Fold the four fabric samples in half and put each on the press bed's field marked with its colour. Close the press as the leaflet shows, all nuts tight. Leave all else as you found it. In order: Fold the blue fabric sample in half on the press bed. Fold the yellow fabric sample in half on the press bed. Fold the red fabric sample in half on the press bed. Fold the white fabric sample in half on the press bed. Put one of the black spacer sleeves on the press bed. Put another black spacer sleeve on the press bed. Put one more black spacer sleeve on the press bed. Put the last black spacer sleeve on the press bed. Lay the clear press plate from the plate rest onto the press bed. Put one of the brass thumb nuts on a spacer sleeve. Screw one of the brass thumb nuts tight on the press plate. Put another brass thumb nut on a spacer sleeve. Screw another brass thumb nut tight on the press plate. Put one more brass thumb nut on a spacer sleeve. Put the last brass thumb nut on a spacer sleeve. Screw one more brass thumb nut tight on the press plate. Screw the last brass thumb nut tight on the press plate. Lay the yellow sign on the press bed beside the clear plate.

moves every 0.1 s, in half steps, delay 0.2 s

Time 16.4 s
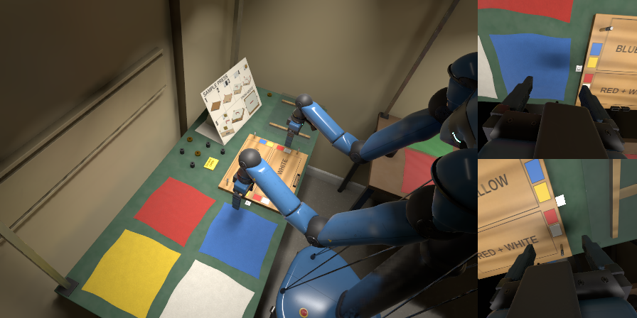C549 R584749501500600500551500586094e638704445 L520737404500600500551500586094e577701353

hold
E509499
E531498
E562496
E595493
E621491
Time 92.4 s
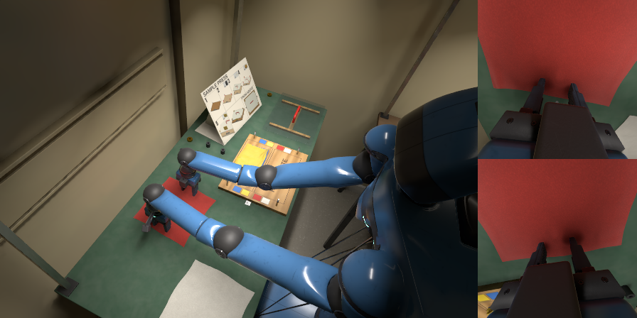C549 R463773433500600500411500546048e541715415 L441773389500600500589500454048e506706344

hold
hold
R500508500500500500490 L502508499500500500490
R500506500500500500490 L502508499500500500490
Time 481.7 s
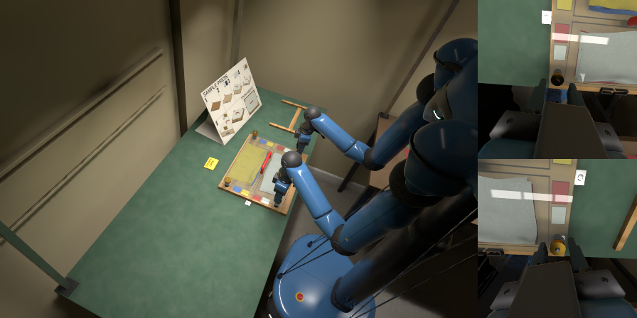C549 R595760496499600501516500599042e655711443 L560751417501600499549500587043e601711352

hold
R500500500500500500493
hold
R500500500500500500493
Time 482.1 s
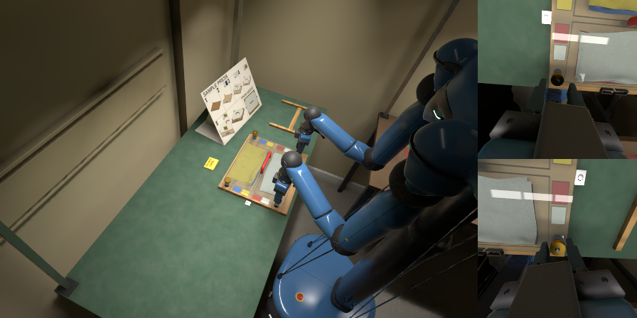C549 R595760496499600501516500599030e655711443 L561751417501600499549500587043e601711352

hold
hold
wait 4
R500500500500510500500
R500500500500540500500
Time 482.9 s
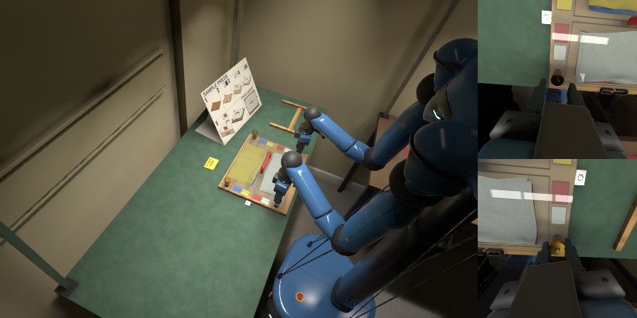C549 R595760496499600501516500599029e655711443 L561751417501600499549500587043e601711352

R500500500500566500500
R500500500500576500500
R500500500500578500500
R500500500500578500500
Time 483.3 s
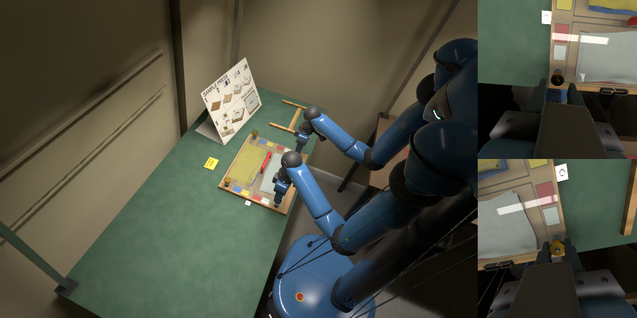C549 R595760496499600501555500583028e654711443 L561751417501600499549500587043e601711352

R500500500500480500500
hold
R502498499500480500493
hold
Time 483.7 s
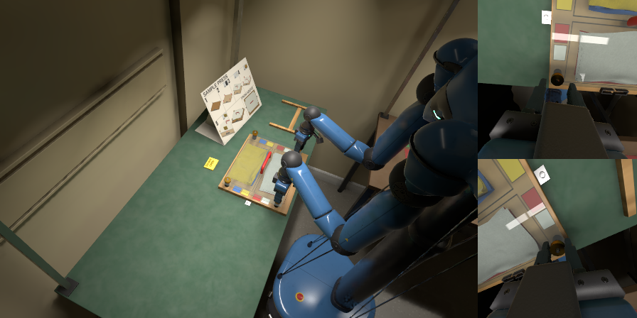C549 R595760496499600500561500580029e654711443 L560751417501600499549500587043e601711352

hold
R500500500500500500514
hold
hold
hold
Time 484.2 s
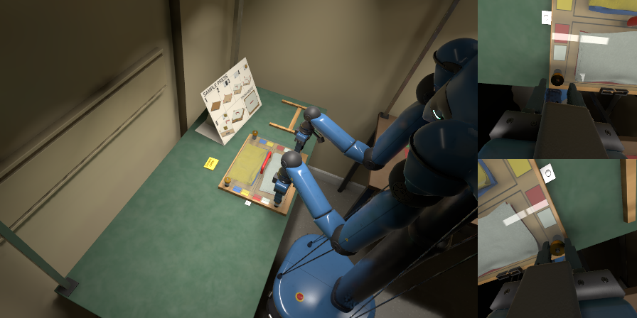C549 R595760496499600500560500580028e654711443 L560751417501600499549500587043e601711352

hold
hold
hold
hold
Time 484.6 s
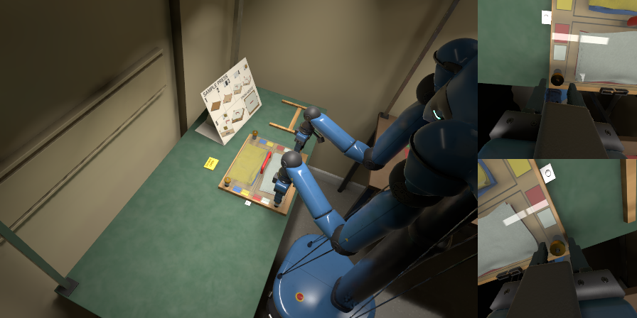C549 R595760496499600500560500580042e654711443 L560751417501600499549500587043e601711352

R502498499500486500500
R502498499500444500500
R500500500500408500500
R500500500500394500500
R500500500500392500500
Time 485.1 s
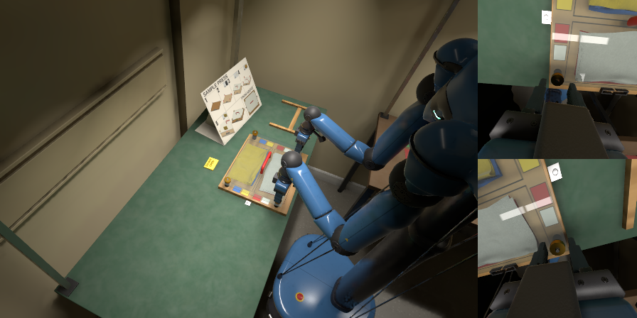C549 R595760496499600500535500594042e654711443 L561751417501600499549500587043e601711352

R500500500502404499500
R500498500502446499500
R502498499500484500500
hold
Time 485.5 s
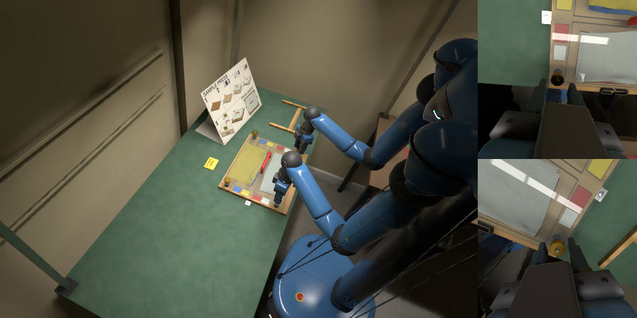C549 R595760496500600500463500593042e654711443 L561751417501600499549500587043e601711352

hold
R499500498
hold
R500500500
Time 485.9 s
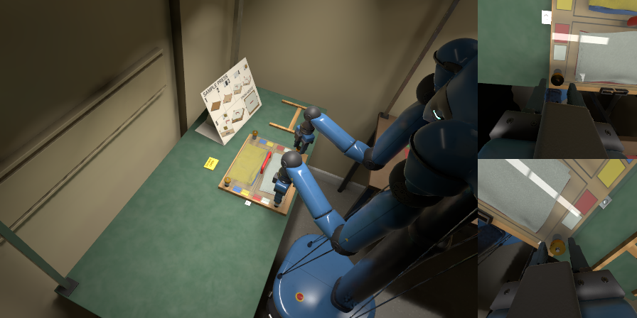C549 R595760496499600500461500592042e654711443 L561751417501600499549500587043e601711352

hold
R500500500500500500493
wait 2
R500498500500500500493
hold
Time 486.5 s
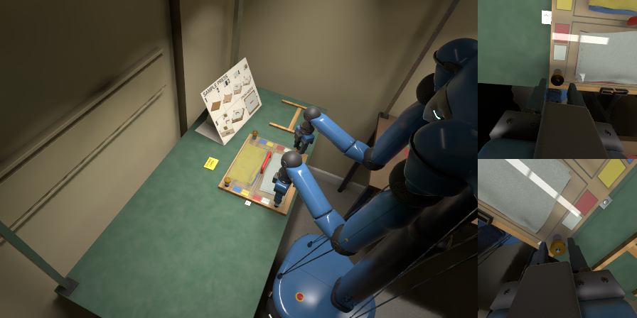C549 R595760496500600500461500592035e654711443 L561751417501600499549500587043e601711352

R500498500500500500493
hold
R500498500500500500493
hold
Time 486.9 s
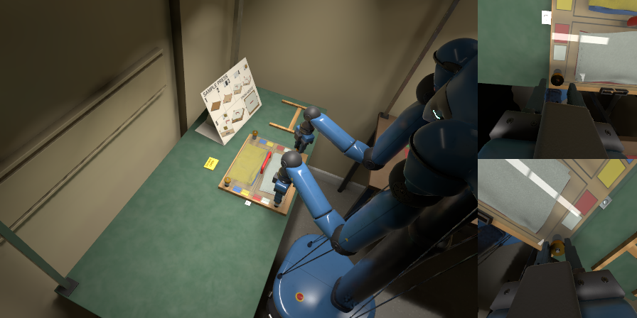C549 R595760496500600500461500592029e654711443 L560751417501600499549500587043e601711352

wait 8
R500498500500502500500
R500498500500510500500
R500498500500518500500
R500500500500522500500
R500500500500522500500
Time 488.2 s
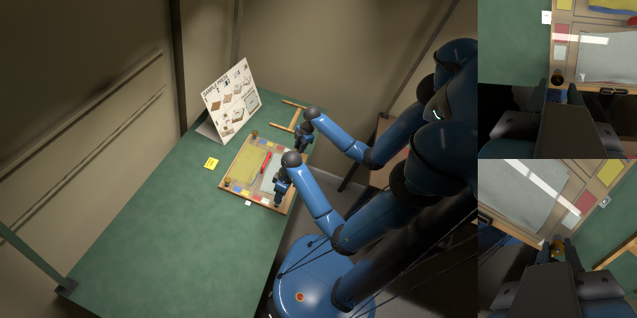C549 R595760496500600500466500594028e654711443 L561751417501600499549500587043e601711352

R500500500500520500500
R500500500500522500500
R500500500500522500500
R500500500500518500500
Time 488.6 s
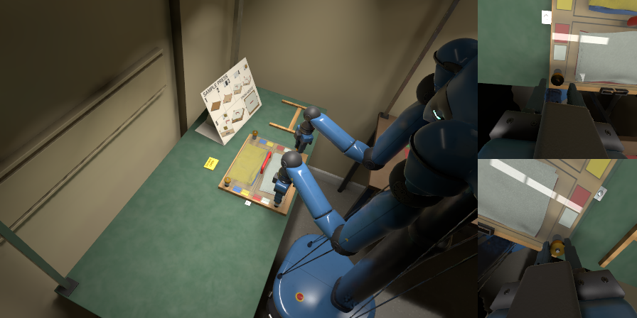C549 R595760496500600500481500598028e654711443 L561751417501600499549500587043e601711352

R502500499500514500500
R502500499500510500500
R502500499500508500500
R500500500500498500500
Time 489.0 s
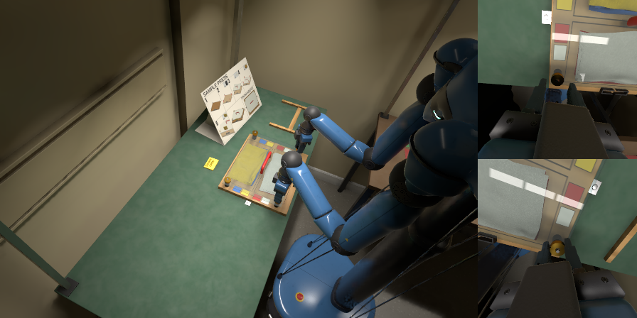C549 R595760496499600500493500600029e654711443 L560751417501600499549500587043e601711352

hold
hold
hold
hold
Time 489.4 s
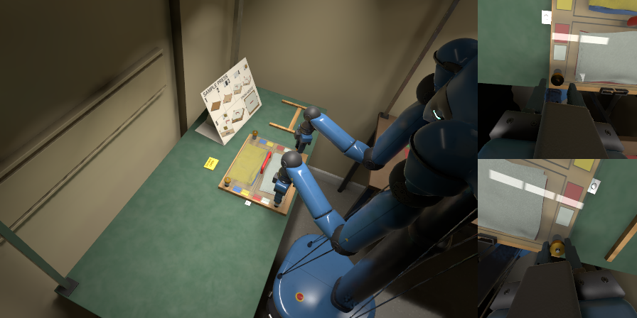C549 R595760496500600500492500600029e654711443 L561751417501600499549500587043e601711352

R500500500500500500514
hold
hold
hold
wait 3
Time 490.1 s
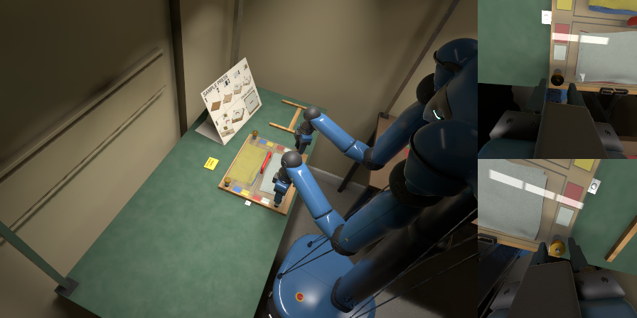C549 R595760496500600500492500600043e654711443 L560751417501600499549500587043e601711352

R500498500500488500500
R500498500500454500500
R500500500500434500500
R502500499500458500500
R502500499500488500500
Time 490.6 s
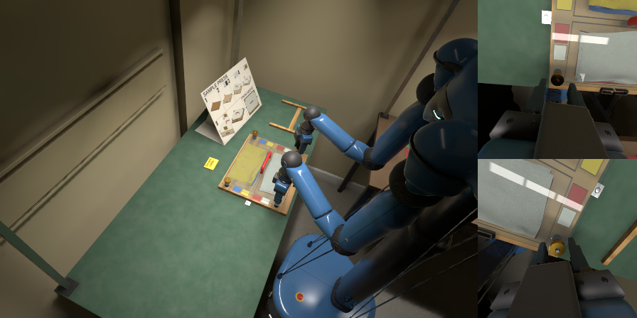C549 R595760496500600500464500593043e654711443 L561751417501600499549500587043e601711352

hold
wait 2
R500500500500500500460
R500498500500500500460
R500498500500500500460
